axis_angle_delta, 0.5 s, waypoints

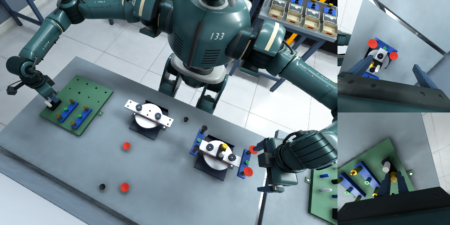R 458 -502 56, -2 -1 -100, -25 -97 2, 18. L 407 346 216, -1 1 -100, 94 33 -1, 110. Base. Camera 629 108 757, -44 -15 -89, -43 90 6

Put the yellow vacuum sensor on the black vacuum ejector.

right position: 0.0 0.0 -1.2; rotation: 0.23 -0.97 0.12 0.6; gripper: 0.9
left position: 0.0 -0.1 0.1
base: -0.1 0.0 0.0
